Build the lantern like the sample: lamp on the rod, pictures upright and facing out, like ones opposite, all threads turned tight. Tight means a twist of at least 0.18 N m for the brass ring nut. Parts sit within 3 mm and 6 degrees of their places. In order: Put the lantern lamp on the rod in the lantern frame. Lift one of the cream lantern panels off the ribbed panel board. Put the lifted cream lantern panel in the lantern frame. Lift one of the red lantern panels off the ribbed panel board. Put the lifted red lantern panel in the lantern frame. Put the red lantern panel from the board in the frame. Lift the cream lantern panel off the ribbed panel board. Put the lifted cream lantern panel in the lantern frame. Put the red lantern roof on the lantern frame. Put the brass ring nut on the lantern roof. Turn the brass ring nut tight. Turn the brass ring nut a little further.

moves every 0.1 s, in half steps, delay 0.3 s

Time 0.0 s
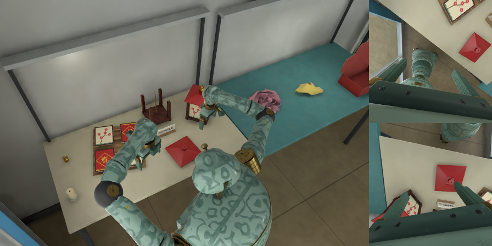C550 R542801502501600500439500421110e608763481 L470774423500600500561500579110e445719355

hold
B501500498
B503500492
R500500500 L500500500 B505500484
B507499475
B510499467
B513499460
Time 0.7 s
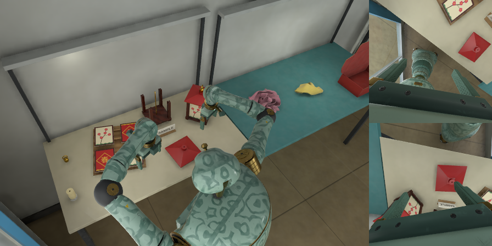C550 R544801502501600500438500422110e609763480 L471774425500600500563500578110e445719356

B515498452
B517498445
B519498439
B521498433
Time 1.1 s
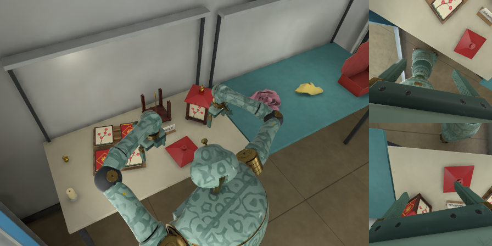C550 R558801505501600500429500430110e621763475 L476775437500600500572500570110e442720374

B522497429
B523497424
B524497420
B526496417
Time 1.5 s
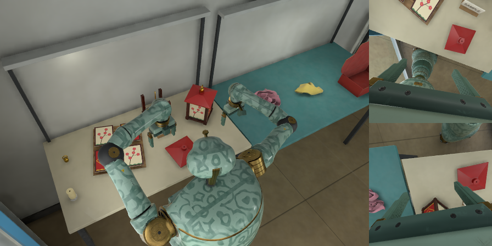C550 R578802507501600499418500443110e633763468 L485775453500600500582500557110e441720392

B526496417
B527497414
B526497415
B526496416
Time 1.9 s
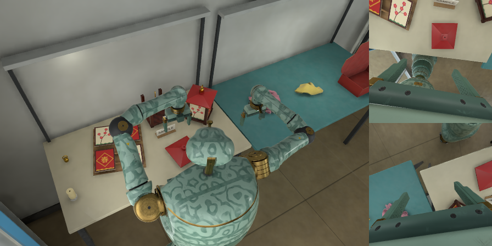C550 R606801503501600499407500464110e649763453 L503774473500600500593500536110e445720423

B526496418
B525497421
B524497423
B522497428
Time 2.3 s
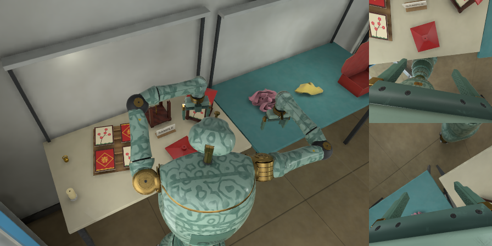C550 R636802490500600499400500491110e666763427 L530775490500600500600500508110e462719462

B521497431
B519498437
B518498443
B516498451
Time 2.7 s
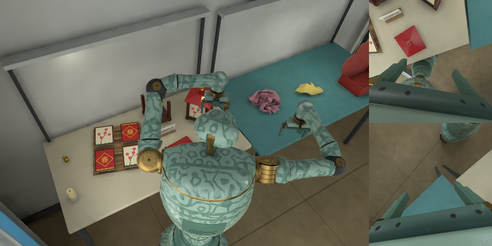C550 R657802475500600499401500513110e672763407 L553775497500600500599500487110e481719485

B513499458
R499498498 B510499465
B508499473
B506499481
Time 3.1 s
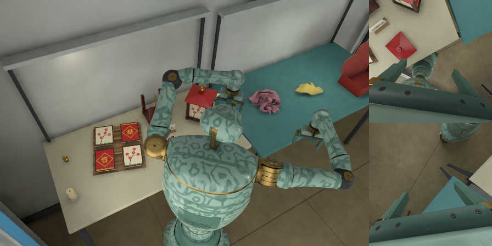C550 R669802462500600499404500527110e673763393 L569775500500600500596500472110e496719498

B503500490
hold
hold
hold
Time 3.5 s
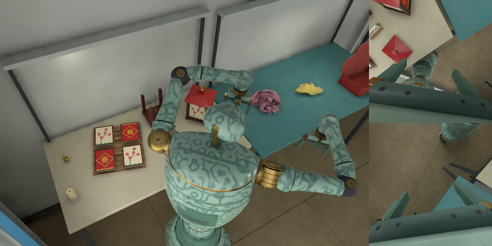C550 R673802456500600499406500533110e674763387 L576775500500600500594500466110e503719503

hold
hold
E506500
E525499
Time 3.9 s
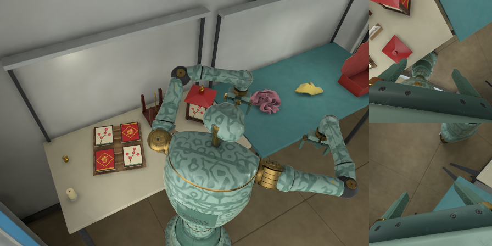C550 R673801456500600499406500533110e673763387 L576775500500600500594500466110e503719503

E554499
E586498
E616497
E639497
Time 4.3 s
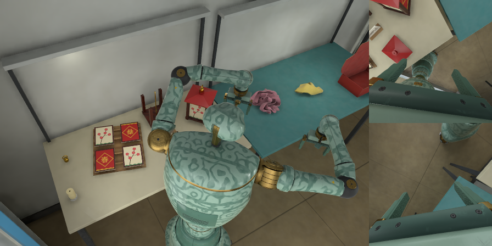C550 R673801456500600499406500533110e673763387 L576775500500600500594500466110e503720503

E654496
E659496
E655496
E641497
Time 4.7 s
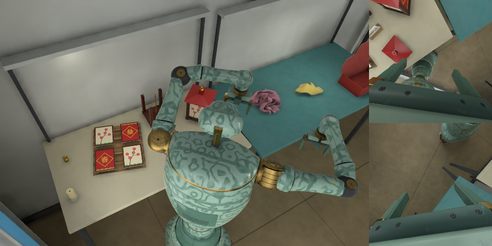C550 R673801456500600499406500533110e673763387 L576775500500600500594500466110e503720503

E619498
E589498
E554499
hold
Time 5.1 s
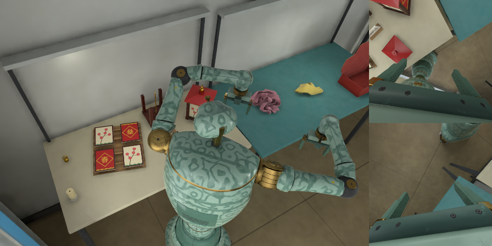C550 R673801456500600499406500533110e673763387 L576775500500600500594500466110e503720503

hold
hold
hold
hold
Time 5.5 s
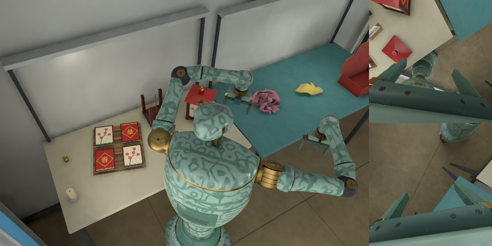C550 R673801456500600499406500533110e673763387 L576775500500600500594500466110e503720503

hold
L497504503504502490500
L495512512507506480500
L490524520513510464500
L486534528518512449500
L485538532523516438500
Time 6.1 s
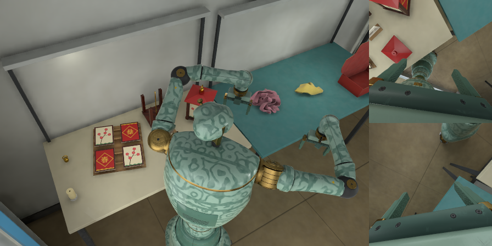C550 R673802456500600499406500533110e674763387 L576775501505600501594496465110e499721505

L485536532524516433500
L485534532524518430500
L481530531525518429500
L475518529528516432500
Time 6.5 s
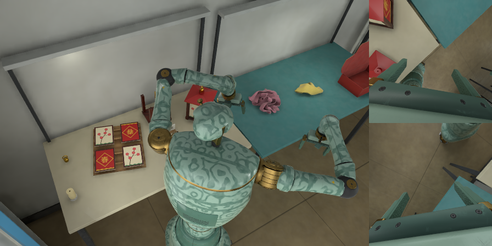C550 R673801456500600499406500533110e673763387 L574781506536593511585472456110e482732512

L466500523532516433500
L456472517538514435500
L444448512543510436460
L440432508545508436460
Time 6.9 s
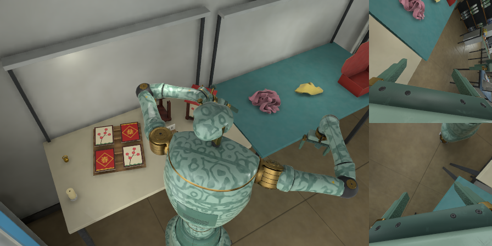C550 R673801456500600499406500533110e673763387 L570787513578560517556444439110e455759511

L438428504546508439460
L438434501546508445480
L436440500545506449500
L424454492554504457500
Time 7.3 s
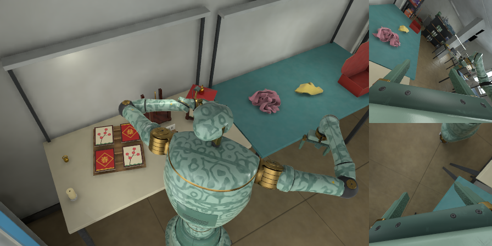C550 R673801456500600499406500533110e673763387 L558775515598505519519449416070e430779493

L408474480566498467500
L397496466575490478500e460530409
L394514457581484489500e453508402
L393524452583482496500e455496399
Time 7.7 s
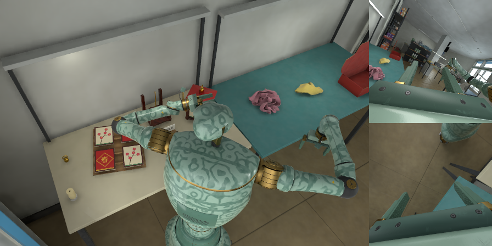C550 R673801456500600499406500533110e673763387 L542764514594468509502480402060e423792478

L395526450584482499500e472514390
L392530450585478500500e490532382
L388534449587472502500e503540369
L384536444587466501500
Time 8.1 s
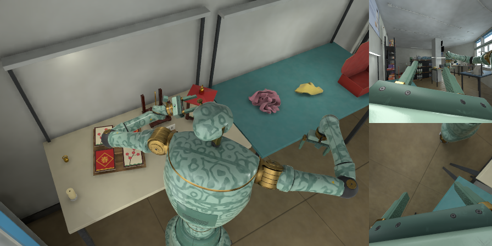C550 R673801456500600499406500533110e673763387 L523766506591459498511530405060e415791462

L386538439584454502500
L385540437581442499500
L387540435578434496500
L390538435575430497500
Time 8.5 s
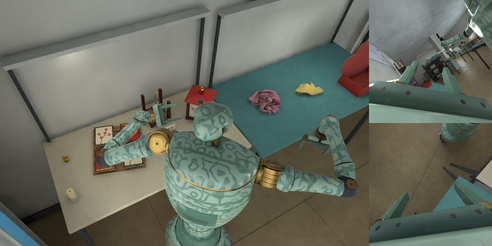C550 R673801456500600499406500533110e673763387 L500773494593464492526579445060e415798435

L388538434573428495500
L388540431571428498500
L389546429560430507500
L392552432545432518500
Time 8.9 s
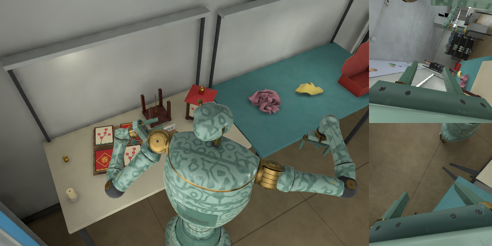C550 R673801456500600499406500533110e673763387 L476782481591462515536592511060e433806400

L395562432527434529500
L398568431511434536500
L396572430503432540500
L393572430500432543500
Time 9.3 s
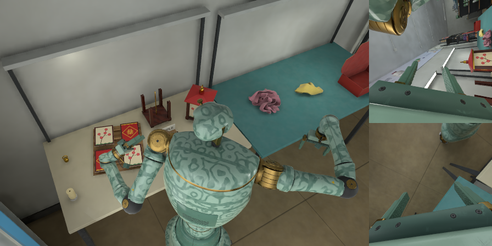C550 R673801456500600499406500533110e673763387 L453792466579456541511577563060e452809386

L392572429497432543500
L393572428497432543500
L392570423494434543500
L390568419491436543500
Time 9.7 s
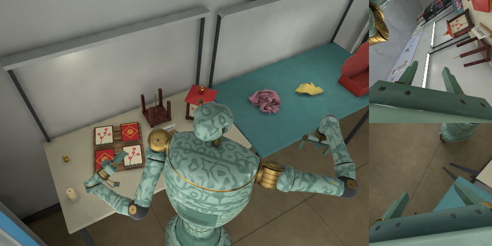C550 R673801456500600499406500533110e674763387 L432806452562474574459569559060e460804378

L391566415487440542500
L391566412483440541500
L392564411481442542500
L392562408481442542500
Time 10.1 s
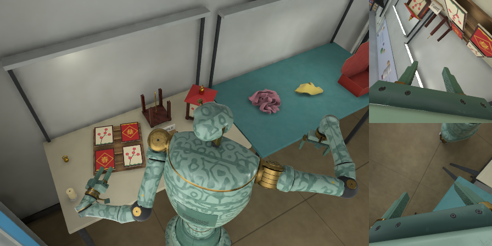C550 R673801456500600499406500533110e673763387 L406822435522493597415548523060e462803377

L396558409481444539500
L405552417482448535500
L431542436486460525500
L456530456491472516500
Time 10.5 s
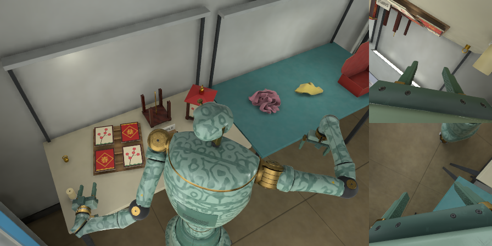C550 R673801456500600499406500533110e673763387 L384834418483506598403519482060e458805380

L479516476
L492508488499492502500
hold
hold
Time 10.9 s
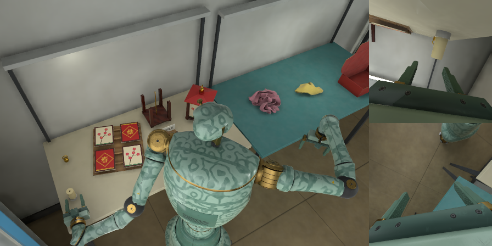C550 R673801456500600499406500533110e673763387 L371841407461508592408501460060e453806383

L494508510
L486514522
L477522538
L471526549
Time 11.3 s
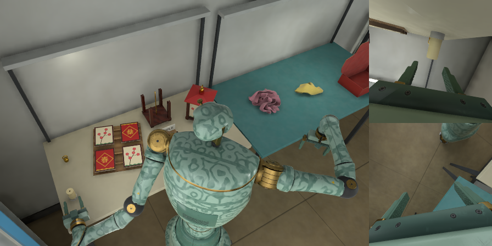C550 R673801456500600499406500533110e674763387 L370842406457508590410500457060e453807383

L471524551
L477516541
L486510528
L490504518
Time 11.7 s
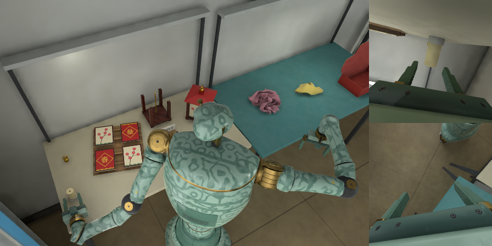C550 R673801456500600499406500533110e673763387 L365847415458508590410501457060e448809389

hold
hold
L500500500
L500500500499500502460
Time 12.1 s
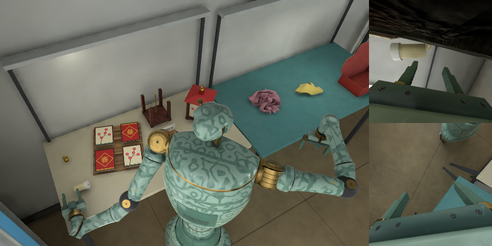C550 R673801456500600499406500533110e674763387 L362848421457508590410501457060e447810391

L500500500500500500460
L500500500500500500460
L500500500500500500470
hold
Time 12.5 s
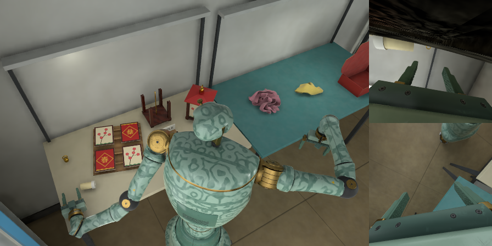C550 R673801456500600499406500533110e673763387 L362848421457509590410500457045e447811391

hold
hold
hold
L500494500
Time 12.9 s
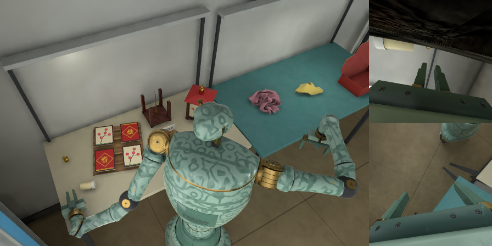C550 R673801456500600499406500533110e673763387 L362849421457509590410500457019e447811391

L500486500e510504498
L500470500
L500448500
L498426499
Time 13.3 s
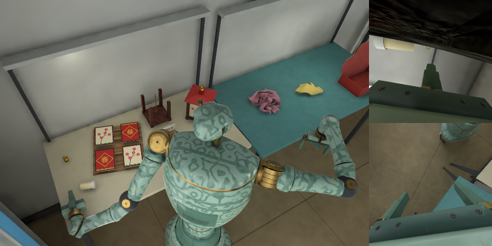C550 R673801456500600499406500533110e673763387 L362848421457509590410500457000e448811391

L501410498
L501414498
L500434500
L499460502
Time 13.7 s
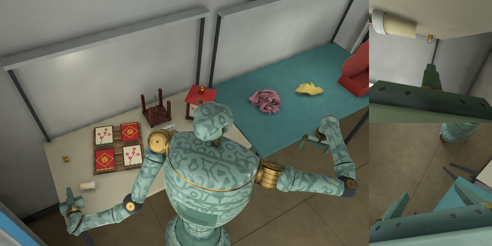C550 R673801456500600499406500533110e673763387 L362836421457509590410500457000e454809385

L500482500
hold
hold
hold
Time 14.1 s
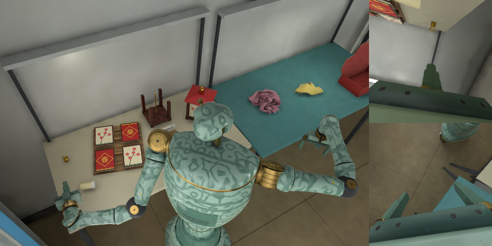C550 R673801456500600499406500533110e674763387 L362824421457509590410500457000e456806382

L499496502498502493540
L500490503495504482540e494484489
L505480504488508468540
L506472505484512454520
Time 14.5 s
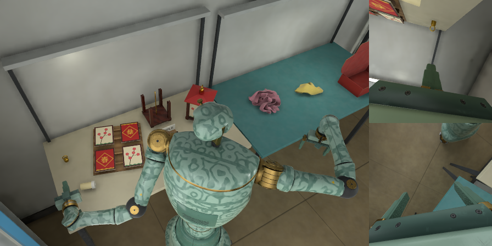C550 R673801456500600499406500533110e673763387 L362823420457509590410500457000e456806381

L509464505482514444500e464426471
L510462506479514442500e455438487
L512462505478512441500e450446499
L510466504475508441500e447448506
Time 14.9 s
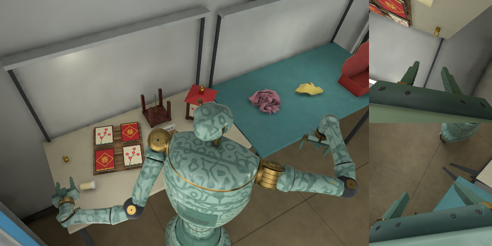C550 R673801456500600499406500533110e674763387 L363820421466524591409517462054e453798377

L508470499469500441500e450450509
L507476498465494443500e457462516
L508482497461486447500e459478520
L507494498457480452500e463490524
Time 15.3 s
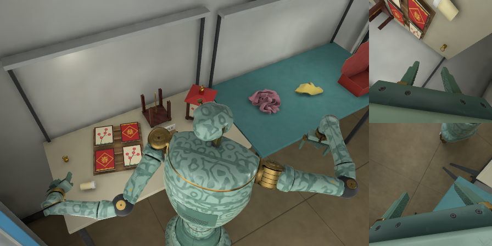C550 R673801456500600499406500533110e673763387 L366811422493552585423552462054e441784376

L507510501455472455500e472500523
L507524504453466459500e476498519
L509544508452462466500e485504514
L512562513453460472500
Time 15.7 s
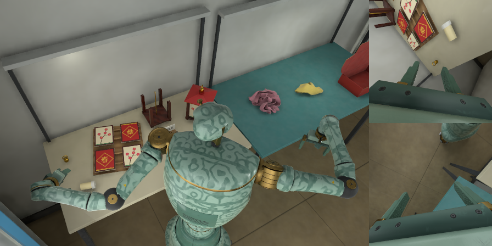C550 R673801456500600499406500533110e674763387 L367809422507572569447561441054e435781380

L514582520458458479500
L514594526461458484500
L513600530465462491500
L513596530473468495500e506558529
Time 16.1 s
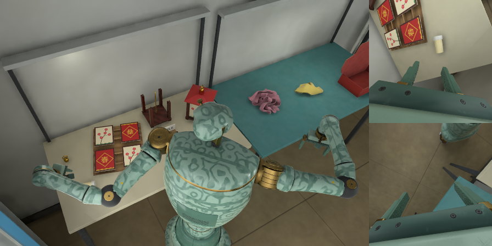C550 R673801456500600499406500533110e673763387 L369818423512589543482545413054e431782383

L511572523481476497500
L508546515487484497500
L505522507
hold
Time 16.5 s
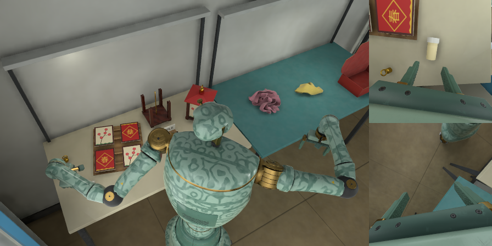C550 R673801456500600499406500533110e673763387 L372838429511597523511522403054e432792388

hold
hold
L499498502493500499500
L499500504486500498500
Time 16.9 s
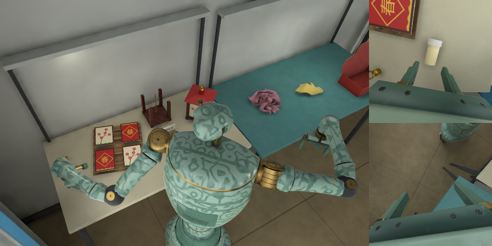C550 R673801456500600499406500533110e674763387 L374844431511598518519516403054e432796390

L501510508481502497500
L501522511480502496500
L503540508486500495500
L507556504494500498500e499516513
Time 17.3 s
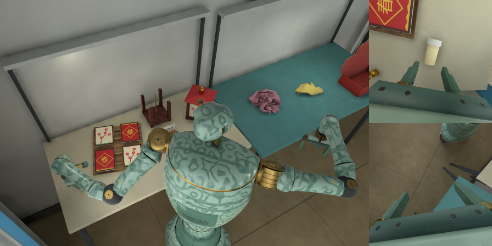C550 R673801456500600499406500533110e673763387 L374845432512599510518507402054e430794392

L510558501e508520507
L507548501
L504532501
L503520500
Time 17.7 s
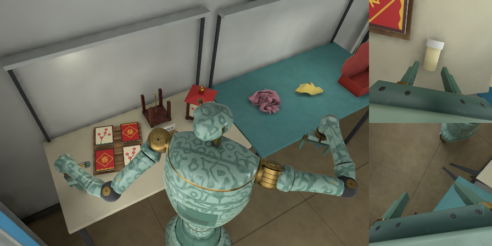C550 R673801456500600499406500533110e673763387 L375854433514599503518500402054e428795394

L503510500
hold
hold
L498500499500500500460
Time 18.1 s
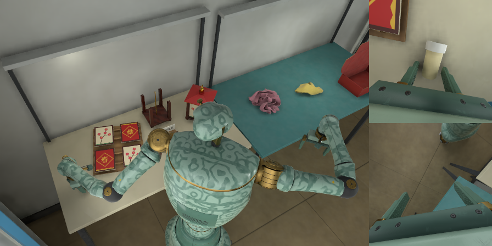C550 R673801456500600499406500533110e674763387 L376861434514599503518501402054e430799396

L498500499500500500460
L500498500500500500464
hold
L500498500
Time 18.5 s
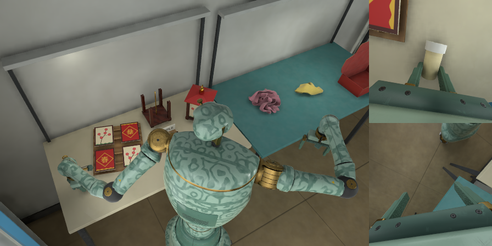C550 R673801456500600499406500533110e673763387 L376861433514599503518501402033e430799396

L500492500
L500480500
L500458500
L500436500
L500416500
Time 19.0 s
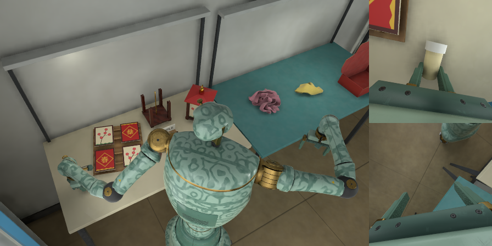C550 R673801456500600499406500533110e673763387 L376860434514599503518500402033e430798395

L500410500
L500424500
L500448500
L500474500
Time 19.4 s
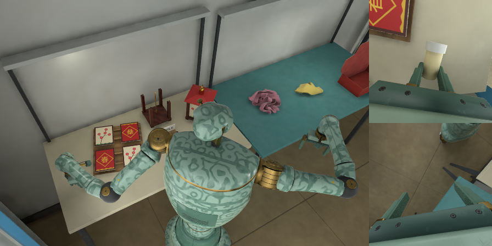C550 R673801456500600499406500533110e673763387 L376848433514599503518500402033e428791392

L499490502
L500498500
hold
L502500501
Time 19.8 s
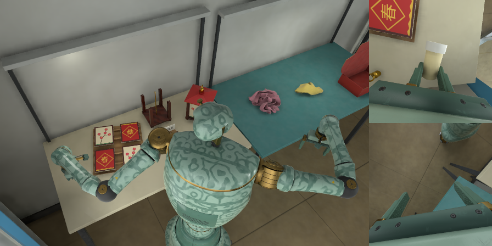C550 R673801456500600499406500533110e674763387 L376836433514599503518500402033e426784389

L508494512504508501500
L519488527512518505500
L537478551522532509500e522520487
L553470573532544509500e526534491
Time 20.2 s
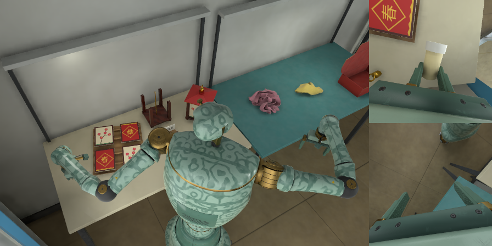C550 R673801456500600499406500533110e674763387 L376836434514599503517501402033e426784389

L562464590538554512500
L569460598542562513500
L572456600542562513500
L574456600543562514500e511540518
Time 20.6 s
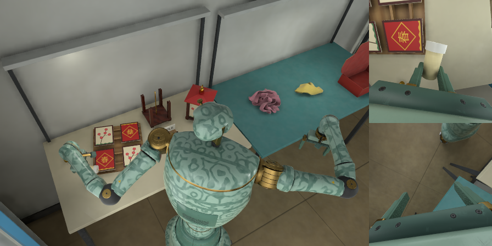C550 R673801456500600499406500533110e673763387 L385831446510598518491519402033e430788387

L577456600545564513500e507546528
L577454600545564513500e501544535
L576454599543562514500e493538542
L579454598543562514500e486534549
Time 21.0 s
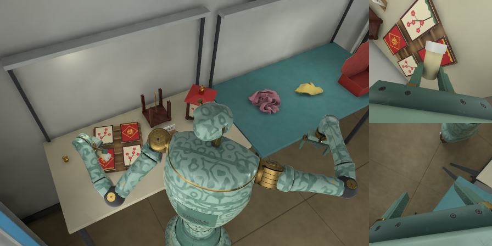C550 R673801456500600499406500533110e673763387 L402821469515589544442544431033e434797390

L578454596543562514500e482532556
L578452596543562514500e477528565
L580454594543564514500e473524573
L581454593543564514500e471518581
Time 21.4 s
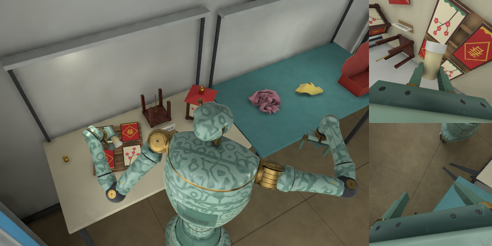C550 R673801456500600499406500533110e674763387 L419811489530575559416551479033e431804400

L581452593543564514500
L580452591543562514500
L579454588543562514500
L579456586543562514500
